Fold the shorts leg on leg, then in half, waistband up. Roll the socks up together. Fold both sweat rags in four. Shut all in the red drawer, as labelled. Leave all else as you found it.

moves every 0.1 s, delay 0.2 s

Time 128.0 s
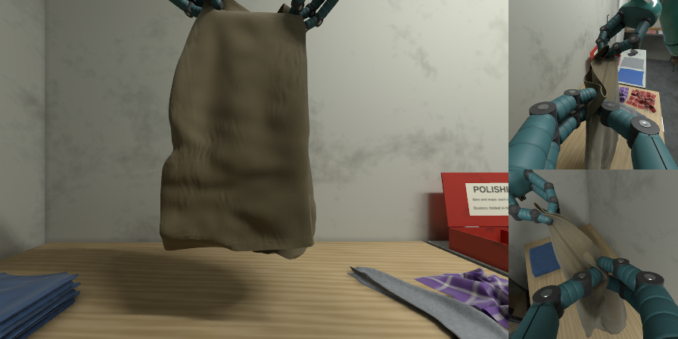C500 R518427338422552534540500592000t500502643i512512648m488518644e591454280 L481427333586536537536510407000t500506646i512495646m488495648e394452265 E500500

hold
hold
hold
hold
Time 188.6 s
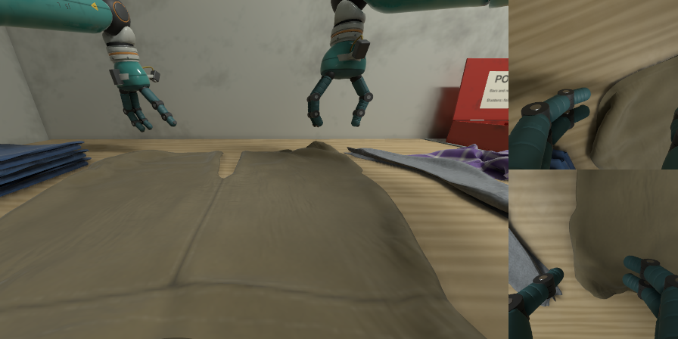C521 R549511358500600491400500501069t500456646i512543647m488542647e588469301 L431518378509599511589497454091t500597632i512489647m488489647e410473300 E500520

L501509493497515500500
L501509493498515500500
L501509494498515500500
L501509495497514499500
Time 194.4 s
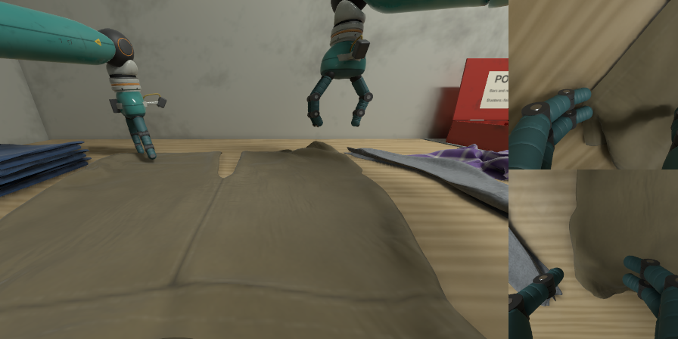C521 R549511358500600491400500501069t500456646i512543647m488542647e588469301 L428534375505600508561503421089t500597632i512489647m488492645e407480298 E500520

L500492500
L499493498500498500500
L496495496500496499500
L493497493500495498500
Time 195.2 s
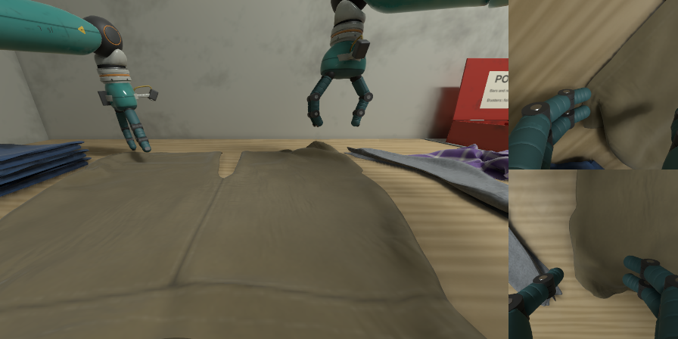C521 R549511358500600491400500501069t500456646i512543647m488542647e588469301 L425529371507599509567502426091t500598632i512489647m488489647e402479295 E500520

L499505496
L500507498
L500506499
L500504499
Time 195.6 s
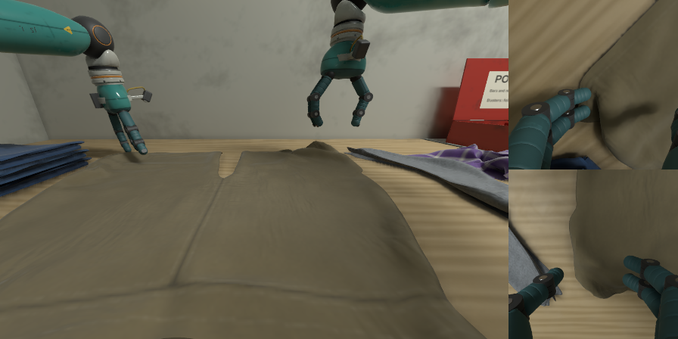C521 R549511358500600491400500501069t500456646i512543647m488542647e588469301 L424531369508599509570501429091t500598632i512489647m488489647e398480292 E500520

hold
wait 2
L500501500
L500502500
L500502500
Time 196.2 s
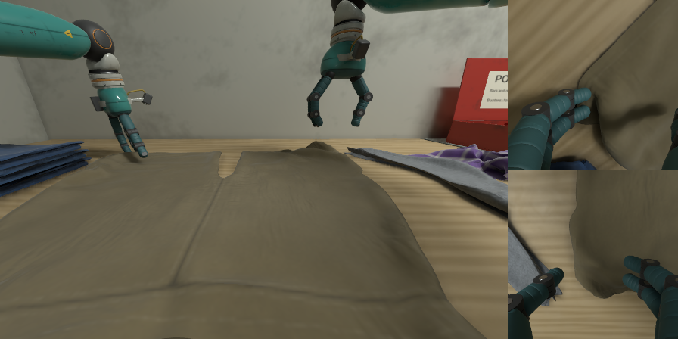C521 R549511358500600491400500501069t500456646i512543647m488542647e588469301 L424532369508599509570501428091t500598632i512489647m488489647e397481292 E500520

L500502500
L500502500
L500502500
hold
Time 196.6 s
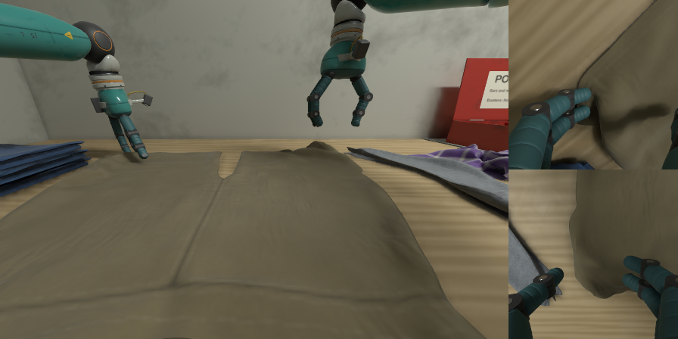C521 R549511358500600491400500501069t500456646i512543647m488542647e588469301 L424533369508599509570501428091t500598632i512489647m488489647e397481292 E500520

hold
L500501501
L500501502
L500501504
L500501506501499500500
L500501507502499500500
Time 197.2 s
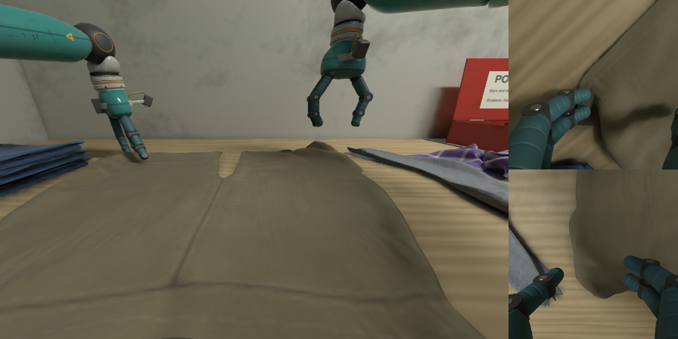C521 R549511358500600491400500501069t500456646i512543647m488542647e588469301 L424533369508599509570501429091t500598632i512489647m488490646e398481293 E500520

L499501508
L499501509502500500500
L499501509
L499501508501500500500
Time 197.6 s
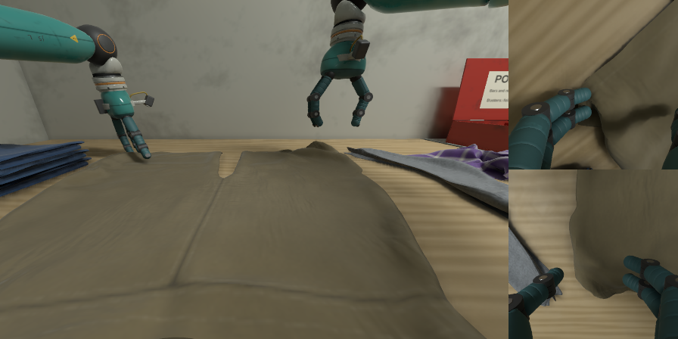C521 R549511358500600491400500501069t500456646i512543647m488542647e588469301 L423534372508599511571502429090t500597632i512489647m488491646e400481293 E500520

L499501506501500500500
L500501504
L500501503
hold
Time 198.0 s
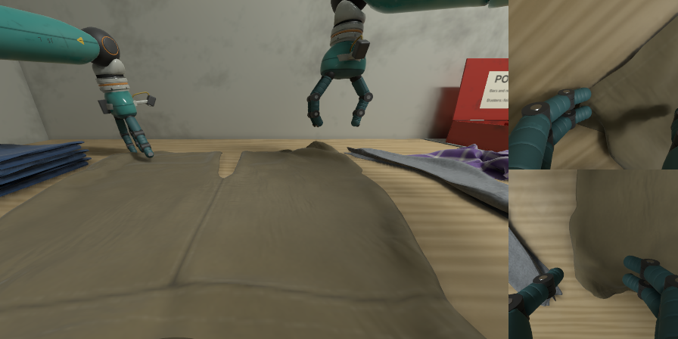C521 R549511358500600491400500501069t500456646i512543647m488542647e588469301 L423534375508599512571503429090t500597632i512489647m488491646e402481295 E500520

hold
hold
L500497500t500479512i500467501m500457501
L500494500t500463513i500454500m500437496
L500490500t500474510i500456500m500431490
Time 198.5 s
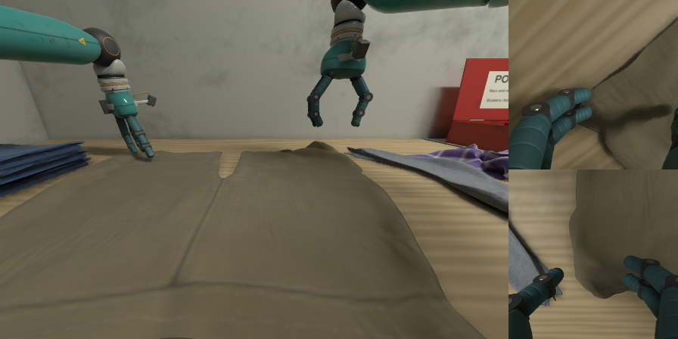C521 R549511358500600491400500501069t500456646i512543647m488542647e588469301 L423534376508599513571503429090t500597632i512489647m488491646e403481295 E500520

L500488500t500484504i500471498m500465494
L500486500m500496500
L500487500501499499500m500511505
L502487500501493499500t500499500m500511504
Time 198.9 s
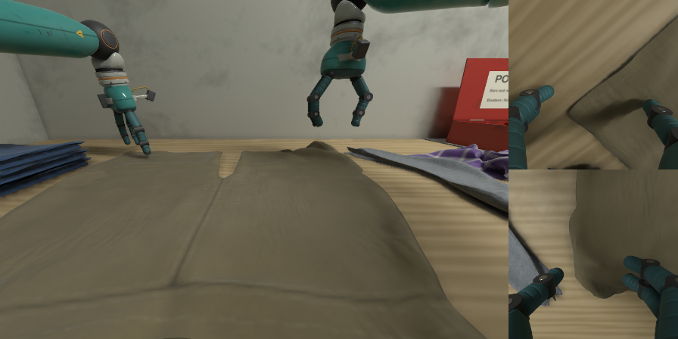C521 R549511358500600491400500501069t500456646i512543647m488542647e588468301 L423530376508599513571503429116t500567645i512443648m488425642e402479295 E500520

L505487501501487499500
L510487502502484498500
L515488503502483498500
L519488503502483498500
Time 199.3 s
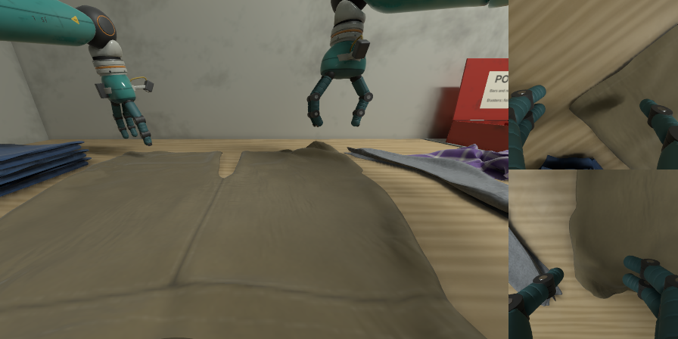C521 R549511358500600491400500501069t500456646i512543647m488542647e588469301 L424524376508599515577503437110t500564646i512438647m488436646e402476295 E500520

L523487504502483499500
L525488505502483499500
L527489504502484498500
L529490504503484498500
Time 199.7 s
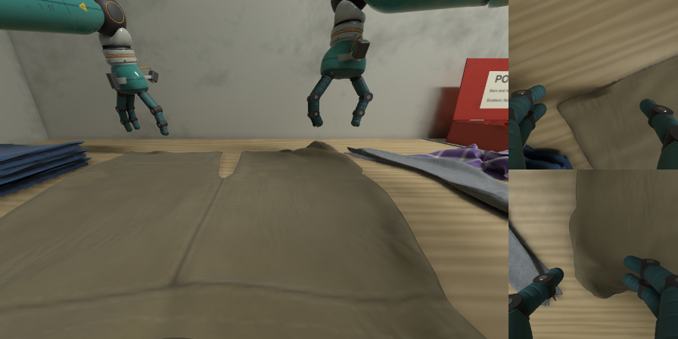C521 R549511358500600491400500501069t500456646i512543647m488542647e588469301 L432518377506598520591503459110t500564646i512438647m488437646e404475296 E500520

L530491504503483498500
L530493503502483498500
L529493501502483498500
L528495500502485496500
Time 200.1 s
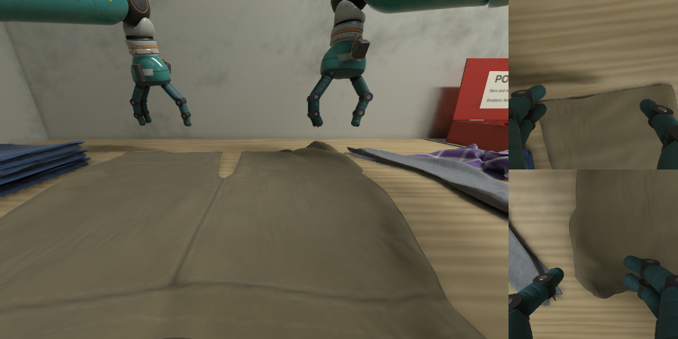C521 R549511358500600491400500501069t500456646i512543647m488542647e588469301 L444514379503597525599501483110t500564646i512438647m488437646e410473300 E500520

L528496500502487493500
L528497500503487492500
L530497500503488491500
L531498500503488491500
